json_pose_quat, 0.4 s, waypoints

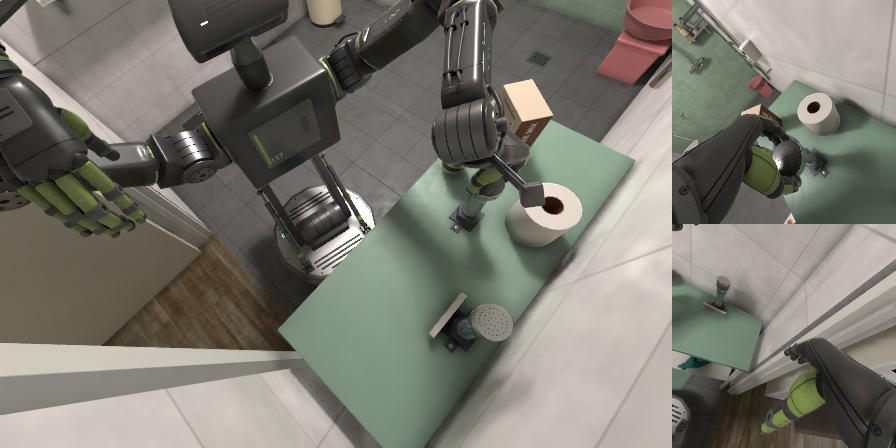R 277 -257 450, 0 0 -100, 100 0 0, 96, tips 15 -12 123, 21 106 124, 4 106 125, -13 107 122, -28 104 102. L 485 237 239, 0 -1 -100, -1 -100 1, 53, tips 15 -12 124, 24 -80 126, 6 -80 125, -10 -43 56, -22 -41 51. Camera 615 -92 743, -40 10 -91, 52 84 -14
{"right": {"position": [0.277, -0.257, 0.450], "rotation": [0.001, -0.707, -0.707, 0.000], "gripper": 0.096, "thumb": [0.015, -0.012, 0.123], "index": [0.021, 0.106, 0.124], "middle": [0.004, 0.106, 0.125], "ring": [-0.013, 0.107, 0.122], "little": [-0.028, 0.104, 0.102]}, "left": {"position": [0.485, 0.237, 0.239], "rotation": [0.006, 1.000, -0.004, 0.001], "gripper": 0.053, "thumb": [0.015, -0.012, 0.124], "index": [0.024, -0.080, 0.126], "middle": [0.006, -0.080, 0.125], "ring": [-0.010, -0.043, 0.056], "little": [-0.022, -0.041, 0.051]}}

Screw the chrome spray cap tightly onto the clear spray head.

{"right": {"position": [0.276, -0.257, 0.450], "rotation": [0.001, -0.708, -0.706, 0.000]}, "left": {"position": [0.465, 0.276, 0.238], "rotation": [0.004, 0.997, 0.073, 0.000], "gripper": 0.038, "thumb": [0.016, -0.033, 0.121], "index": [0.023, -0.069, 0.125], "middle": [0.006, -0.070, 0.123], "little": [-0.021, -0.041, 0.051]}}
